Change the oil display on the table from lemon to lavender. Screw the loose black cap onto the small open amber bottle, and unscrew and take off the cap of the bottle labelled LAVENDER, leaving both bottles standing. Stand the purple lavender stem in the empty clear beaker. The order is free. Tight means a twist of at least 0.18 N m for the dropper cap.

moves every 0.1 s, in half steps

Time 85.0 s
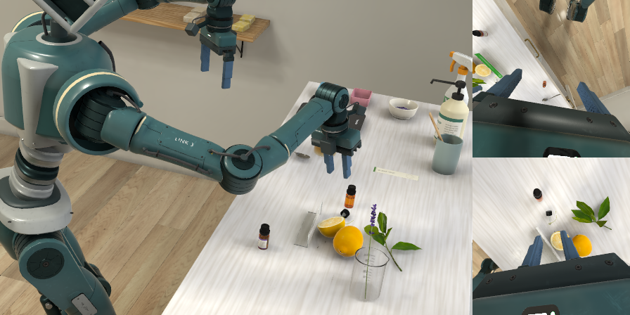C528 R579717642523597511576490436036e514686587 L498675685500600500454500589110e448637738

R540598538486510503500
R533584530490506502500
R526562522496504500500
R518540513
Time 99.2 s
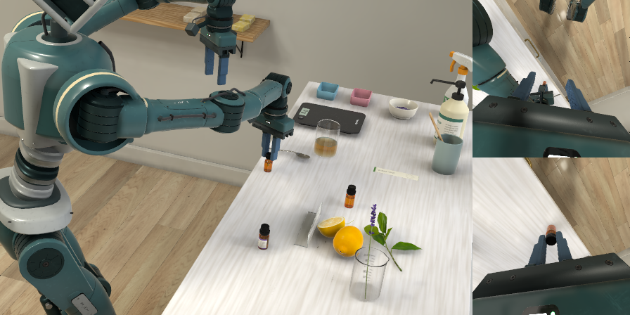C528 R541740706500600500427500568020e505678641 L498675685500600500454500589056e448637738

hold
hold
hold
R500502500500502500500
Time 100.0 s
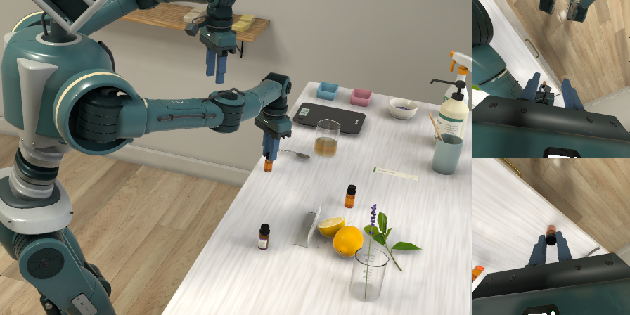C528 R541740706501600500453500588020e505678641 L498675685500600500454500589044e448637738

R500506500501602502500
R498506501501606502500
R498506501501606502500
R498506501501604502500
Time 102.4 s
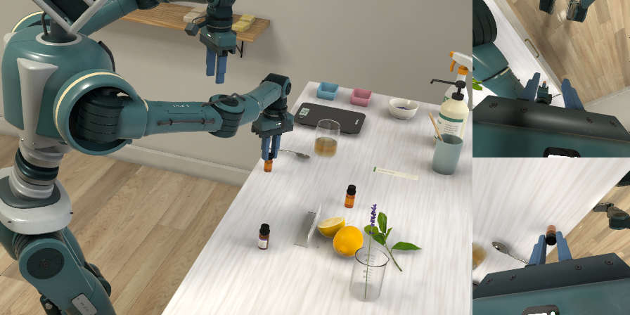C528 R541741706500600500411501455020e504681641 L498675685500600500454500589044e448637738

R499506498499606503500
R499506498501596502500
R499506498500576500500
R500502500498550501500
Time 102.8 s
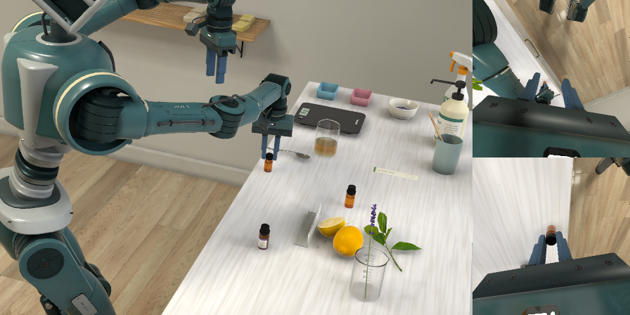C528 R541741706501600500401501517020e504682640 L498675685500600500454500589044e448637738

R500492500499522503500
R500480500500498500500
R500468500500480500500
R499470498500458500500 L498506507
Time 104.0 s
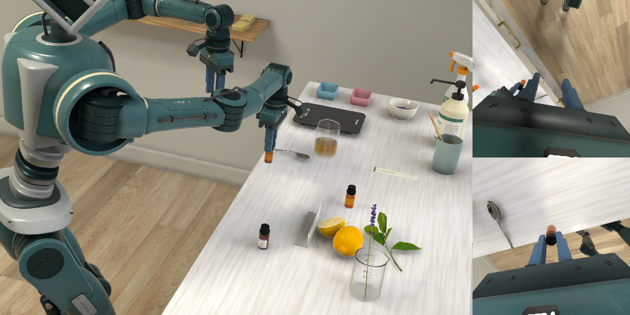C528 R541733706500600500472500404020e506677640 L499700715501600497452503587044e438651758

R498496501500402500500 L519560544478470487500
R498498501500402500500 L529552519466456483500
R498496501500402500500 L539546500457444482500
R500496500500402500500 L544542492449440483500
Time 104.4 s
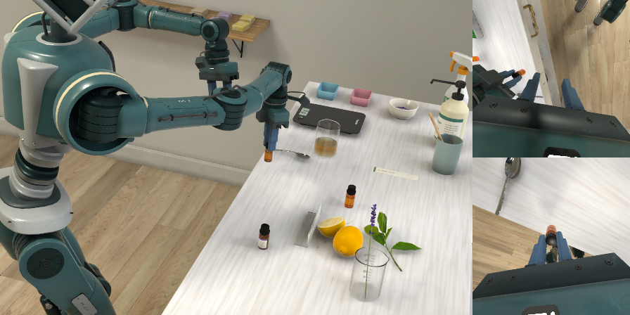C528 R541732706500600500544500410020e506676640 L506712718518595474427531561044e430663766

R500496500500402500500 L543538490444442487500
R498498501500402500500 L541538491439444491500e464562518
R498496501500402500500 L543538490434446495500
R500496500500402500500 L544534492432450500500
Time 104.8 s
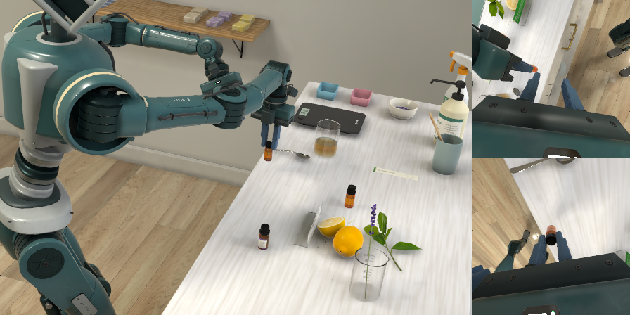C528 R540732706500600500593500463020e506675640 L515720716540574445414551507044e423677770

R500496500500402500500 L542534493431454505500
R500496500500402500500 L540534493427460506500
R498496501500402500500 L540534493424466509500
R498498501500402500500 L539534496423472512500
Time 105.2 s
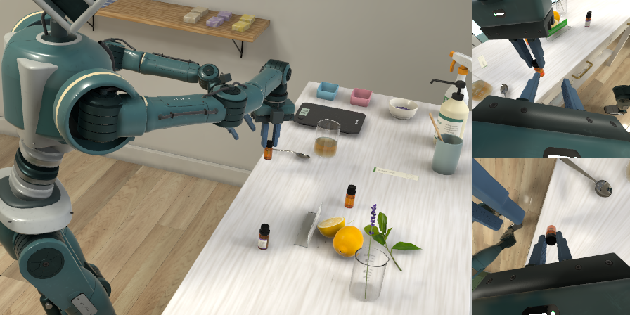C528 R540731706500600500594500535020e506674640 L524727715554541426416534457044e420695766

R499498498500402500500 L539532496424476514500
R499496498500412500500 L537530497434482512500
R500496500500430500500 L532528499450490510500
R500498500500454500500 L522522500470494505500e524534457
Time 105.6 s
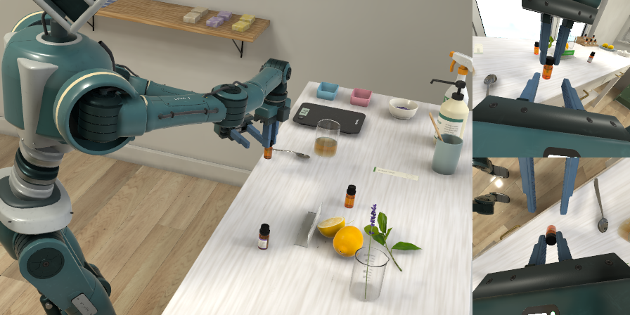C528 R540730706500600500558500582020e506674639 L532734715560512421420503440044e425711754

R498498501500474500500 L513514500486498503500e514524469
R498498501500488500500 L507508497496500501500e509514479
R500498500 L504504499
R500500500500498500500
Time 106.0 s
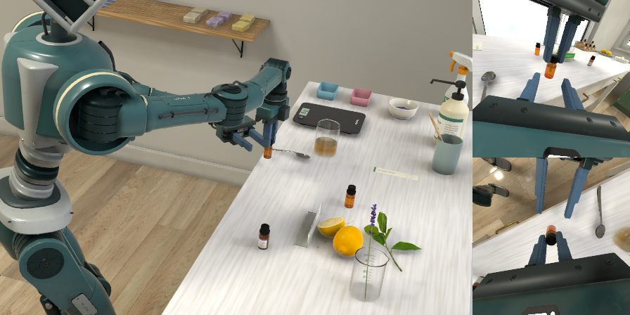C528 R540730706500600500550500586020e507673639 L533735715560509421420500439044e427714749

L501500502500500500500
L500500500
hold
hold
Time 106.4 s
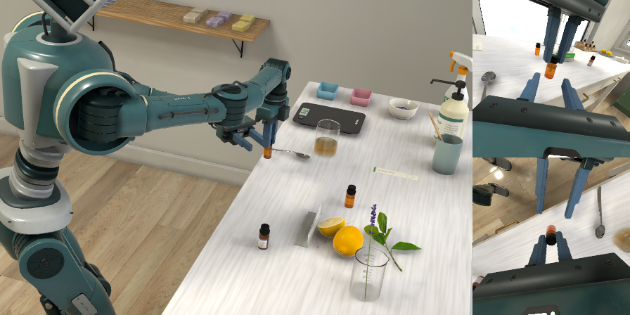C528 R540730706500600500550500587020e506673639 L533735715560509421420500439044e427714749

L512502487
L524502474
L532502465
L533502464
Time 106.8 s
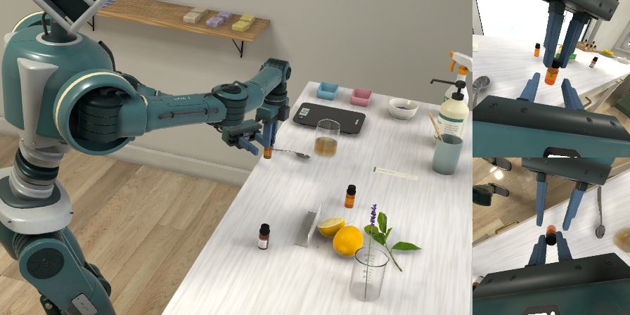C528 R540730706500600500550500587020e506673639 L538736709560509421420500440044e431714745

L525500471
L514500482
L505500492
hold
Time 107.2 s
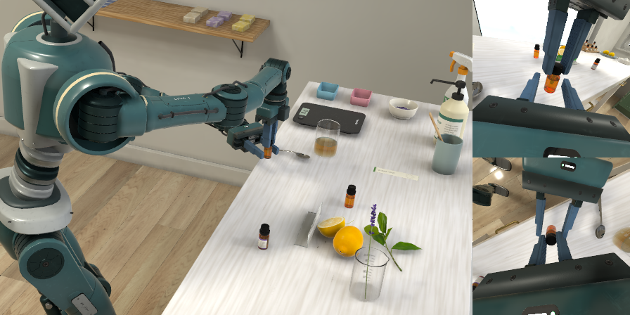C528 R540730706500600500550500587020e506673639 L541736706560509421420500439044e435713741

L500500500
hold
L500500500500500500460
L500500500500500500460
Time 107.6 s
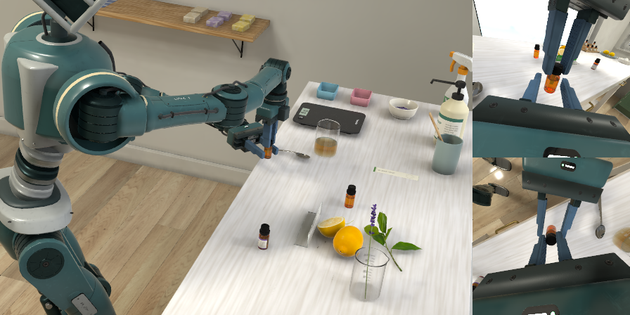C528 R540730706500600500550500587020e507673639 L541736706560509421420500439034e435713741

L500500500500500500461
hold
hold
hold
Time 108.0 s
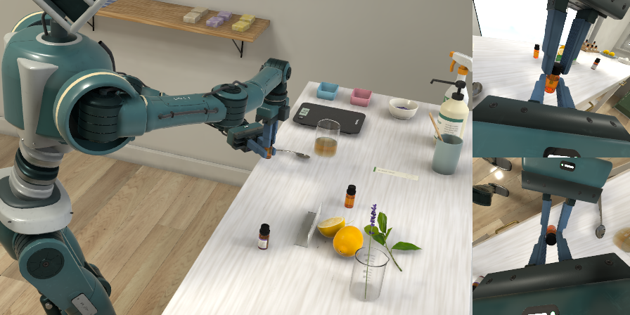C528 R540730706500600500550500587020e506673639 L541736706560509421420500440022e435713741

R500498500500504500500
R500500500500524500500
R500500500500548500500
R500500500500572500500
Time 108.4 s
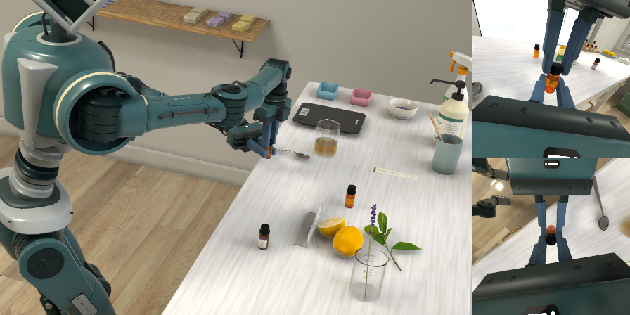C528 R540730706500600500570500571020e506673639 L541736706560509421420500440022e435713741

R500500500500592500500
R500500500500600500500e499510496
R500500500500602500500
R502500499500602500500
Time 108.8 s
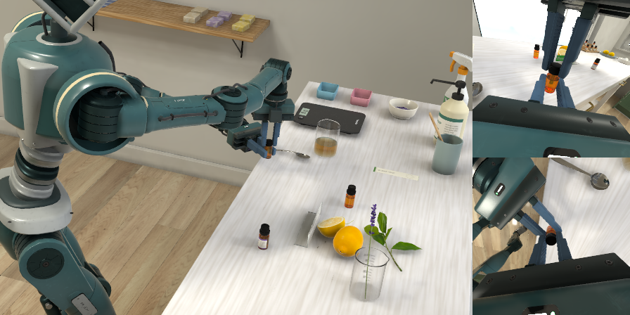C528 R540730706499600500600501505020e506675639 L541736706560509421420500440022e435713741

R502500499500602500500
R502500499499602498500
R502500499499600498500
R502500499499600498500
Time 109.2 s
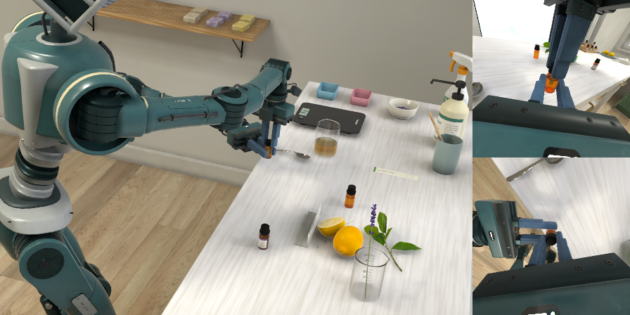C528 R540730706500600501576501435020e506675639 L541736706560508421420500439022e435713741

R501500497497602499500
R501500497498602501500
R502500499500602500500
R501500497499604498500
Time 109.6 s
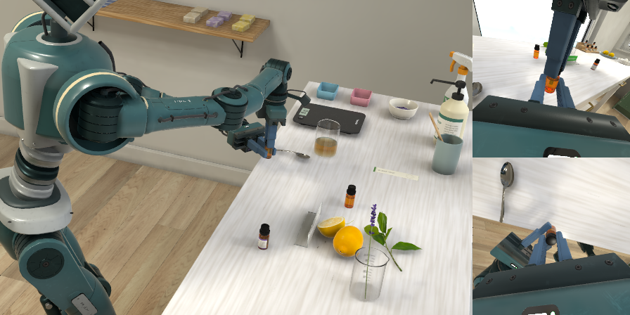C528 R540730706500600501509501400020e506676639 L541736706560509421420500440022e435713741

R501500497497598499500
R501500497498584501500
R502500499500564500500
R500500500500536500500
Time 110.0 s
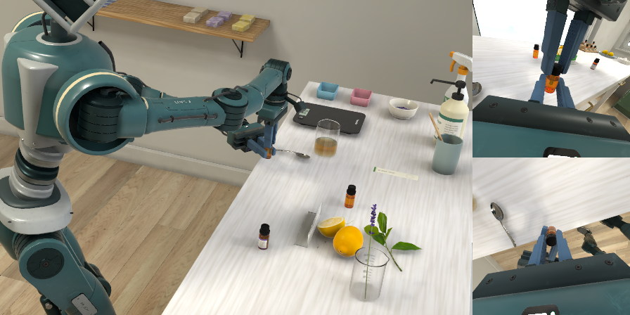C528 R540730706500600500456500410020e506676639 L541736705560509420420500440022e436713741

hold
R500498500500504500500
hold
hold
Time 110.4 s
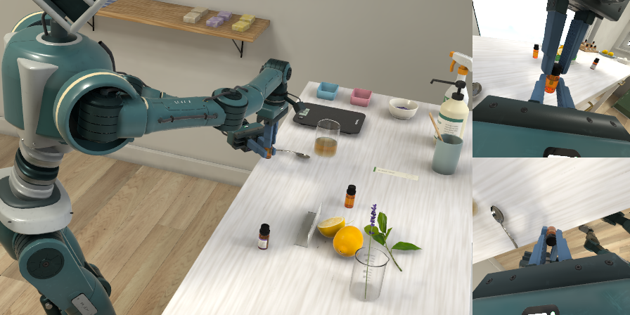C528 R540730706500600500454500411019e506676639 L541736706559509420420500440022e436713741

L501502502500496500523
hold
R498500501
hold
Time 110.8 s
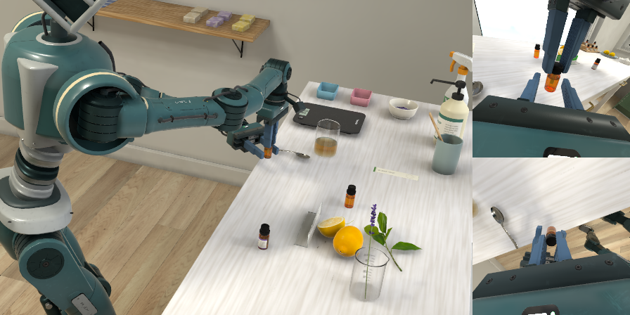C528 R540730706500600500453500412019e506676639 L541736706561509421421500439045e435714741

hold
hold
L498500501
L492500512
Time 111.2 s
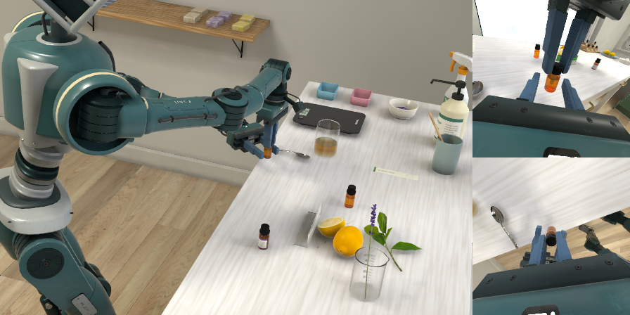C528 R540730706500600500453500412019e506676639 L541736706561509421421500439045e435714741

R500502500500498500500 L480498527
R502508499500490500500 L463494548
R502516499500478500500 L451486563
R504526500500470500500 L449472568
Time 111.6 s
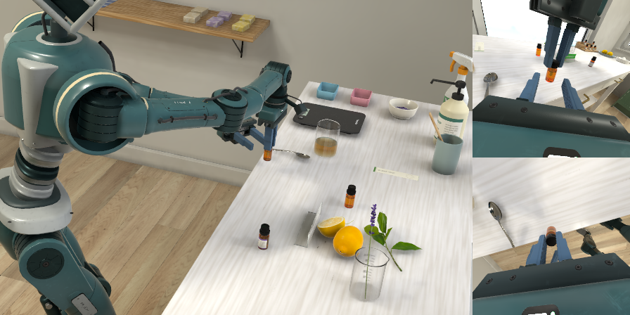C528 R541733706500600500464500407019e506677639 L532734717561509421421500439045e427714748

R504536500500466500500 L451462563
R503536501500476500500 L462466546e464482539
R502532499500488500500 L475476531e478484527
R502522499 L489486515
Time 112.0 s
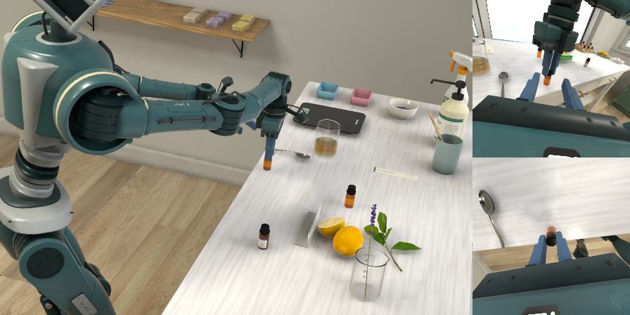C528 R541739706500600500478500403019e505680641 L525728726561509421421500439045e419711757

R502512499
R500504500
R498502501
hold
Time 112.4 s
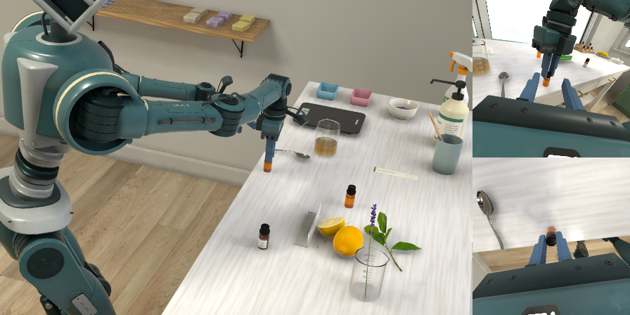C528 R541741706500600500478500402019e504681641 L525727727561509421421500439045e418711757

hold
R500502500500500500523
hold
hold
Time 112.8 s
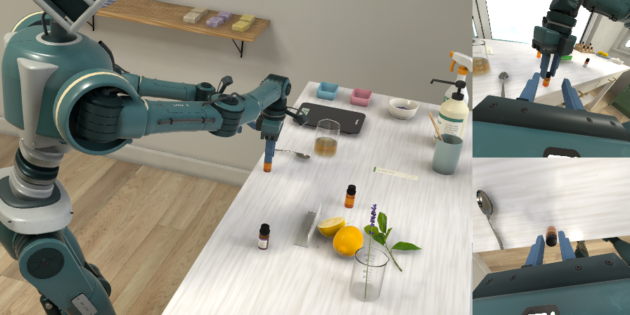C528 R541741706500600500478500402033e504681641 L525727727561509421421500439045e418711757

R500500500
hold
hold
R499492498 L501502491
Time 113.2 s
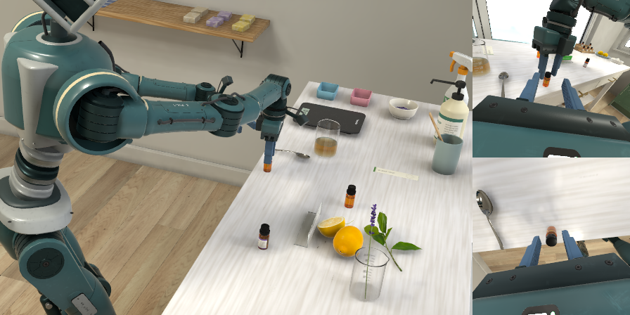C528 R541741706500600500478500402042e504681641 L525727726561509421421500439045e418711757

R500478496500502500500 L500504472501500502500
R500466478500510500500 L500508442503500503500
R497462452500522500500 L501512412505500502500
R496466420501536502500 L501516390506500504500
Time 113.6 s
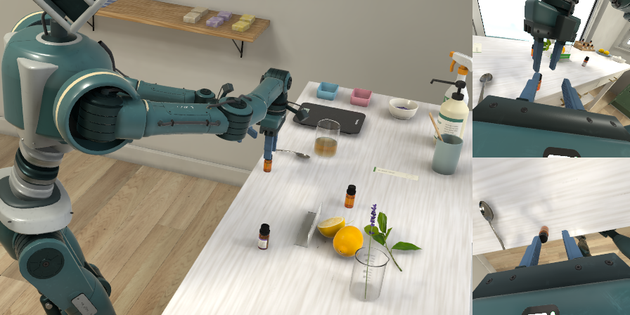C528 R541735701501600500470500405042e509679633 L525729715561511421421500439045e417714756

R493480398501546502500 L502516382506500504500
R491490386501552502500 L500516380506500504500
R490492382501554502500 L500518380507500506500e526500484
R491492379499554503500 L502516380507500506500e536494482
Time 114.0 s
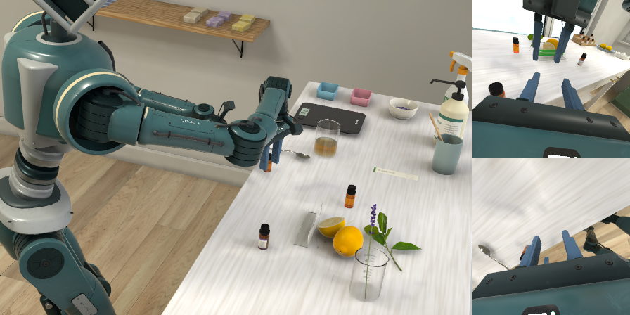C528 R538731674501600501434501425042e516680605 L526733685560518422421500439045e420716752

R492494381499552503500 L502516382506500504500e543492477
R492492381499552503500 L500516380506500504500
R492492381499554503500 L500518380507500506500
R492492381498554501500 L500516380508500505500
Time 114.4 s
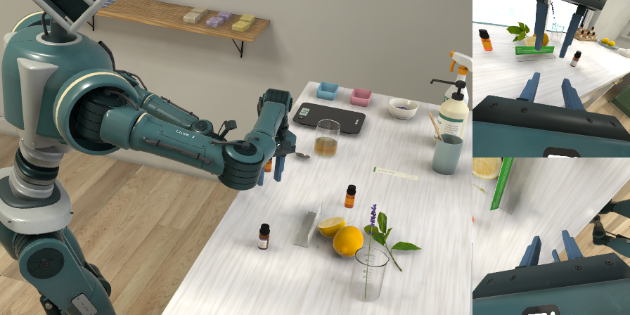C528 R536729648501600501410501457042e514680580 L526737659559524423421500439045e431713746

R492494381498554501500 L502516382508500503500
R492494381499552503500 L500516382506500504500
R492492381501550502500 L501518384507500506500
R492492394501542502500 L502518399506500504500
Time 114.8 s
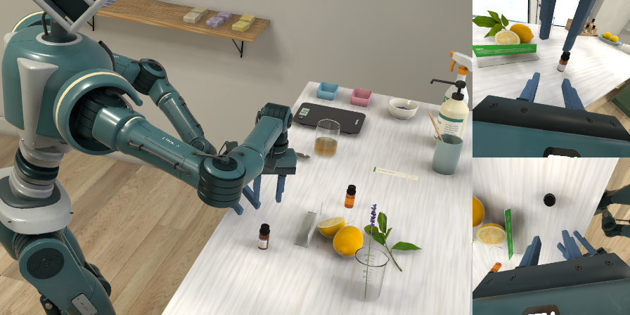C528 R534728623501600501400501494042e504678557 L526740633558529424420500439045e451697733

R494494410498528501500 L502514416505500502500
R496496439498516501500 L502510442
R497496465 L502504465
R497500482 L500504483
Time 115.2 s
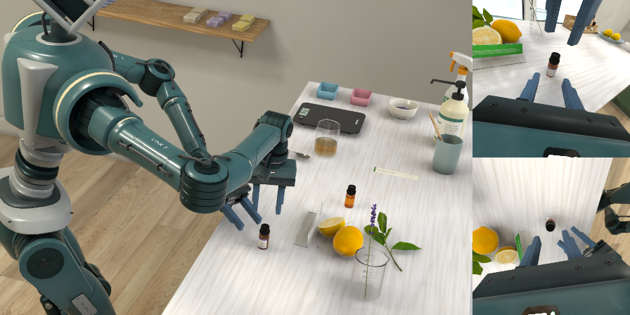C528 R533727611500600501400500504042e496675547 L526742621558531424421500439045e458692720

R499500492
L499500498
hold
hold
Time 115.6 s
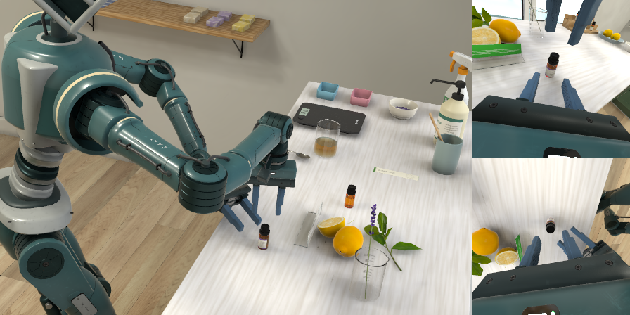C528 R533727610500600500400500504042e495674546 L526742621558531424421500439045e459692719

hold
R502518499 L513504484
R502536499 L526506467
R502546499 L534510453
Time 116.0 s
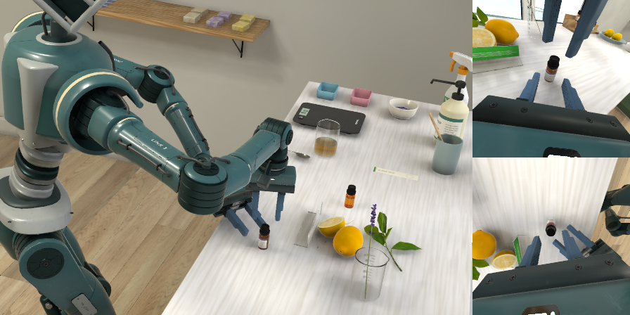C528 R533732610500600500400500504042e495675546 L530743616558531424420500439045e459694715

R502548499 L537508452
R500538500 L530508465
R500524500 L516506481
L508504493
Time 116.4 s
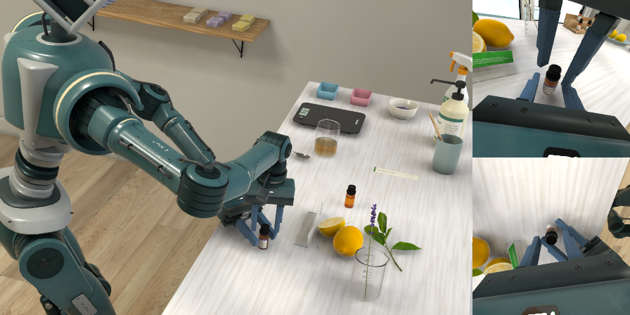C528 R534739610500600500400500504042e495677546 L535745609558531424420500439045e456703704

hold
hold
L500500500
R500500500500500500460 L500500500500500500460
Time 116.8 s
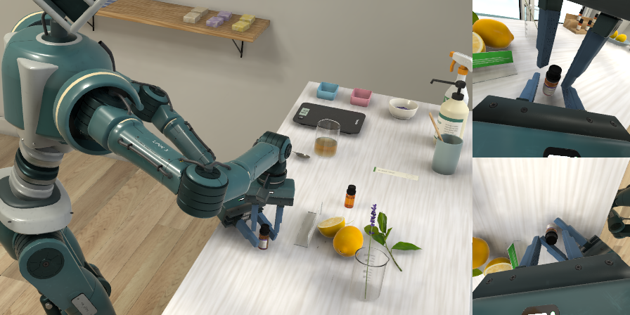C528 R534739610500600500400500504041e495677546 L535745609558531424421500439044e455704703

R500500500500500500460 L500500500500500500460
R500500500500500500464 L500500500500500500460
hold
hold
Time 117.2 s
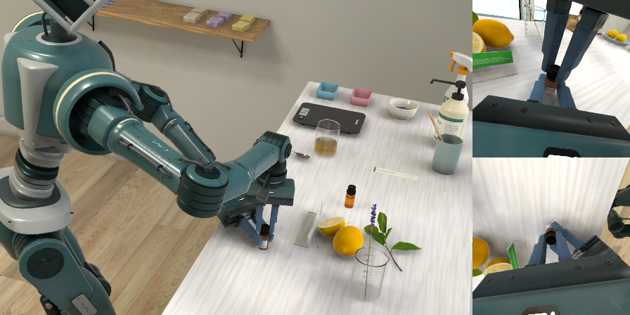C528 R534739610500600500400500504020e495677546 L535745609558531424421500439024e455704703

hold
R501502502500496500500
R501502502500478500500
R501500502500452500500
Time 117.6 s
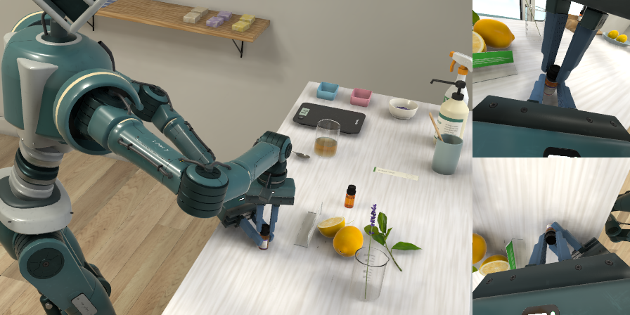C528 R534739610500600500400500493019e496677547 L535745609558531425421500439024e456704703

R500500500500422500500
R500500500500402500500
R500500500502394499500
R500500500502394499500
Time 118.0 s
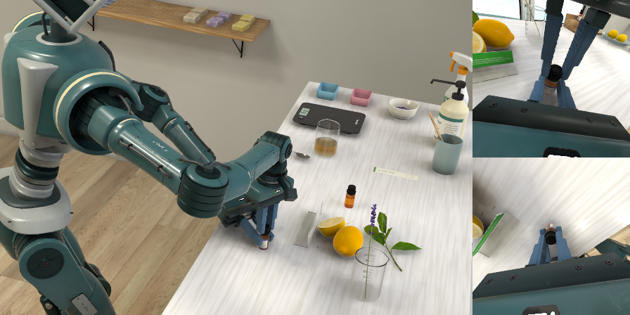C528 R534739610499600500430500429019e496677546 L535745609558531425421500439024e456704703

R501500502499394498500
R501500502499392498500
R501500502502392499500e499494498
R500500500502394499500
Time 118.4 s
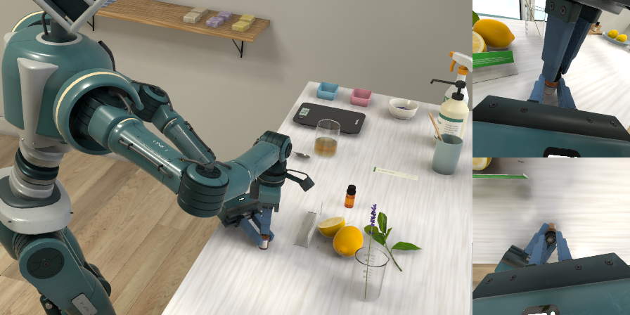C528 R533738610500600500503500400019e496677547 L535745610558531425421500439024e455704703

R501500502502394499500
R501500502502392499500
R501500502502392499500
R501500502502394499500
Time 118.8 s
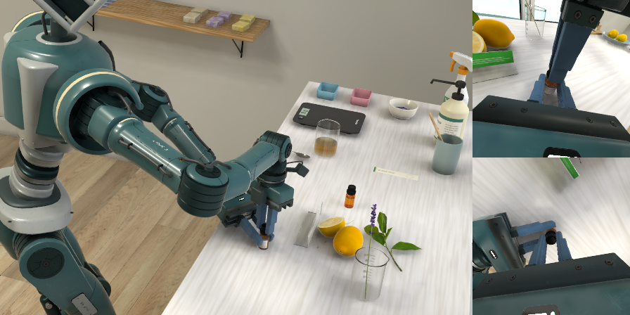C528 R534738610500600499573500432019e496677546 L535745610558531425421500439024e455704703

R501500502502392499500
R501500502502392499500e503490501
R501500502502392499500
R499500503502394499500
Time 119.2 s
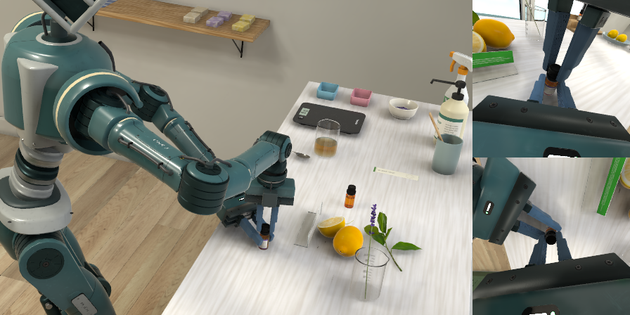C528 R534738610500600500600500506019e496676546 L535745610558531425421500439024e456704704

R499500503500392500500
R499500503500394500500
R499500503501394502500
R499500503501392502500
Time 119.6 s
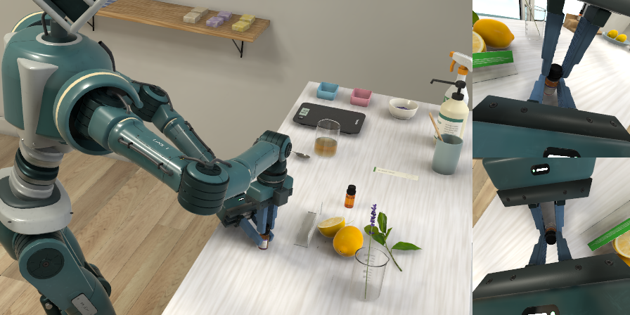C528 R534738610500600499566500576019e496676546 L535745609558531425421500439024e456704704

R499500503500392500500
R499500503502392499500
R499500503501394502500
R499500503500394500500
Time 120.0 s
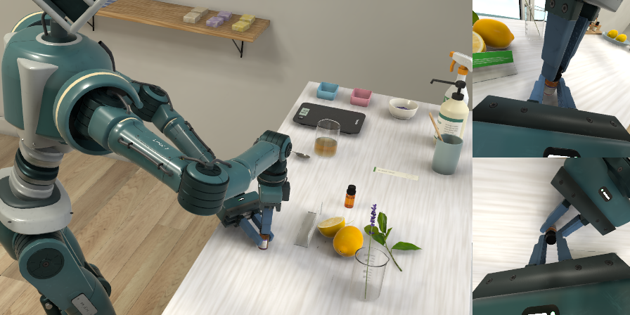C528 R534738610500600500491500600019e496676546 L535745609558531425421500439024e456704704

R499500503500394500500
R498500501500396500500
R500500500500414500500e503490501
R500500500500436500500
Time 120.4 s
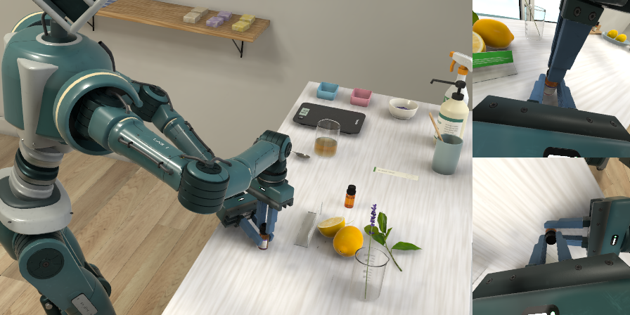C528 R534738610500600500429500570019e496675546 L535745609558531424421500439024e456704704

R500500500500466500500
hold
hold
R501502502500500500513
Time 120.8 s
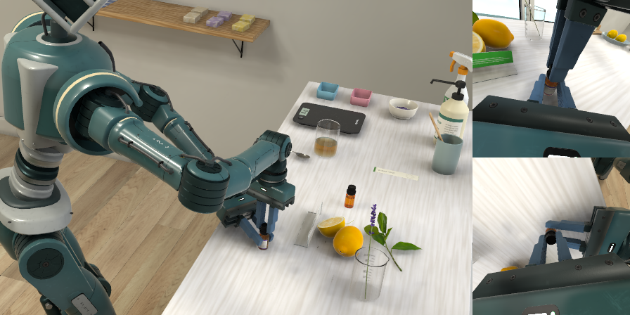C528 R534738610500600500423500563020e496675546 L535745609558531424421500439024e456704704

hold
R500500500
hold
R500500500500504500500
